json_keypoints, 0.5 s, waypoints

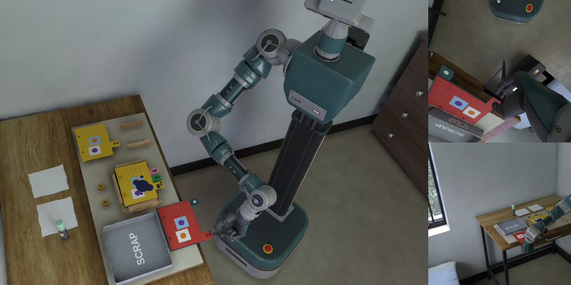R 476 -5 777, 82 -43 -38, -33 18 -93, 17, tips 15 31 125, 24 62 125, 6 62 125, -10 41 65, -22 40 58. Base. Camera 1039 298 2010, -54 -35 -77, -64 76 10
{"arm": {"points": [378.1, 46.7, 822.1, 482.5, -8.5, 793.7, 470.3, -2.0, 759.9], "thumb": [15.2, 30.7, 124.6], "index": [24.1, 62.3, 125.1], "middle": [6.2, 62.2, 125.2], "ring": [-9.8, 40.9, 64.7], "little": [-21.9, 39.5, 58.2]}, "base": [0.0, 0.0, 0.000]}

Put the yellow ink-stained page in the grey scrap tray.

{"arm": {"points": [355.7, -16.1, 869.8, 457.2, -70.5, 831.6, 442.6, -62.5, 798.9], "thumb": [15.3, 30.5, 124.5], "index": [24.1, 62.3, 124.9], "middle": [6.3, 62.3, 125.1], "ring": [-9.8, 39.9, 65.9], "little": [-21.6, 39.5, 58.3]}}
